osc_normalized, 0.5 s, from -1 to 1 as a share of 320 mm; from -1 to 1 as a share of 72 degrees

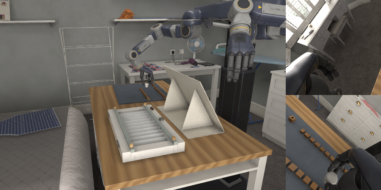R 272 -438 101, 1 0 -100, -100 10 -1, 21, tips 15 29 124, 23 64 126, 6 66 126, -10 41 59, -21 40 54. L 397 378 327, 0 0 -100, -70 -71 0, 21, tips 14 -29 124, 24 -65 126, 6 -65 125, -10 -40 66, -21 -39 60. Base. Camera 966 837 490, -44 -84 -31, -88 47 -2

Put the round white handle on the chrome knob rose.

[0.294, 0.335, 0.022, 0.006, 0.003, 0.306, 0.87, 0.000, 0.001, 0.000, 0.003, 0.001, 0.000, 0.001, -0.004, -0.005, 0.000, 0.002, -0.005, -0.002, 0.004, -0.006, 0.001, 0.001, -0.001, 0.000, 0.000, 0.000, 0.55, 0.000, 0.000, 0.000, 0.000, 0.000, 0.000, 0.000, 0.000, 0.000, 0.000, 0.000, 0.000, 0.000, 0.000, 0.000, 0.000, 0.000, 0.000]
